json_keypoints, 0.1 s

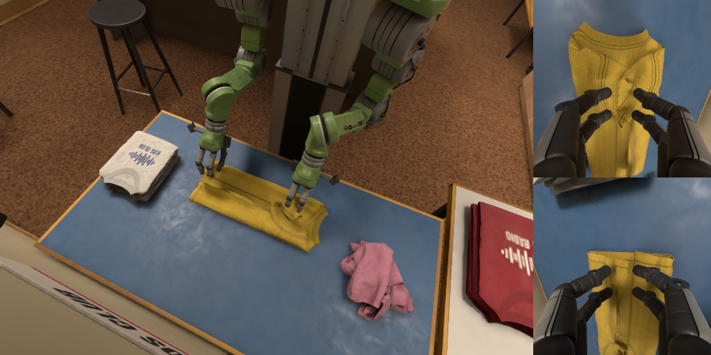R 373 -164 880, 41 2 -91, -91 -4 -41, 29, tips 19 -23 147, 18 23 147, -18 23 147, -18 -23 147. L 359 132 883, 40 0 -92, 92 1 40, 29, tips 18 23 147, 18 -22 147, -18 -23 146, -18 23 147. Base. Camera 754 165 1615, -50 -18 -85, -42 91 6
{"right": {"points": [324.1, -166.7, 989.9, 395.4, -163.2, 890.3, 350.2, -165.5, 870.2], "thumb": [18.7, -22.5, 146.6], "index": [18.4, 22.9, 146.5], "middle": [-18.4, 22.6, 146.7], "ring": [-18.4, -22.7, 146.8]}, "left": {"points": [310.8, 131.8, 992.6, 381.4, 132.4, 892.6, 336.5, 131.8, 872.9], "thumb": [18.4, 22.7, 146.7], "index": [18.4, -22.4, 146.6], "middle": [-18.4, -22.7, 146.5], "ring": [-18.4, 22.7, 146.6]}, "base": [0.0, 0.0, 0.000]}

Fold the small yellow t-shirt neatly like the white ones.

{"right": {"points": [326.3, -173.1, 1005.0, 396.5, -170.4, 904.1, 346.6, -172.4, 883.7], "thumb": [18.7, -25.5, 146.5], "index": [18.4, 24.9, 146.5], "middle": [-18.4, 25.6, 146.7], "ring": [-18.4, -25.7, 146.8]}, "left": {"points": [314.9, 130.6, 1004.0, 384.1, 129.2, 902.3, 334.0, 130.4, 882.5], "thumb": [18.4, 25.7, 146.7], "index": [18.4, -25.4, 146.6], "middle": [-18.4, -25.7, 146.5], "ring": [-18.4, 25.7, 146.6]}}
